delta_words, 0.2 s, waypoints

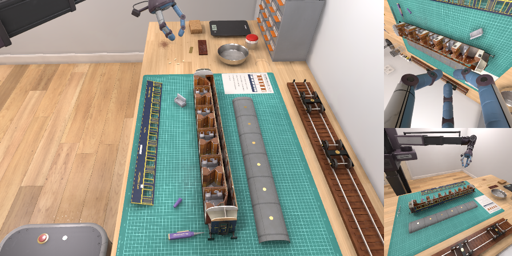R -62 486 904, 40 80 -45, 36 32 88, 23, tips 0 -20 147, 17 10 146, -17 10 146. Camera 1521, 0 72 69, 100 0 0

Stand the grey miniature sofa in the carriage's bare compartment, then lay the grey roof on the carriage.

R right 2 up 3 near 4 cw 1 tipright 1 open 1t500500500i500500500m500500500
